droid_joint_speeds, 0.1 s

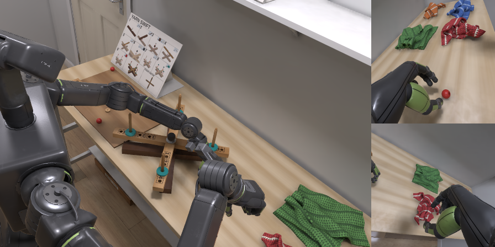R joints 70 71 -43 116 -109 90 -140, 460 -342 319, -1 0 -100, 100 -4 -1, 22, tips 15 21 124, 15 73 125, 7 44 74, -9 40 66, -21 39 59. L joints 67 10 -81 61 84 -43 9, 558 -94 67, -23 -28 -93, -76 65 -1, 36, tips 15 -22 125, 24 -73 125, 6 -72 125, -10 -40 66, -21 -39 59. Torso joints 448. Base. Camera 74 -659 1023, 39 63 -67, 89 -45 9

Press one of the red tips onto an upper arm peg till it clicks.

[0.00, 0.00, 0.00, 0.00, 0.00, 0.00, 0.00, 0.77, 0.000, 0.000, 0.000, 0.000, 0.000, 0.000, 0.000, 0.000, 0.000, 0.000, 0.000, 0.000, 0.000, 0.000, 0.000, -0.06, -0.04, -0.01, -0.05, -0.02, 0.05, -0.03, 0.63, 0.000, 0.000, 0.000, 0.000, 0.000, 0.000, 0.000, 0.000, 0.000, 0.000, 0.000, 0.000, 0.000, 0.000, 0.000, 0.000, 0.000, 0.000, 0.00]
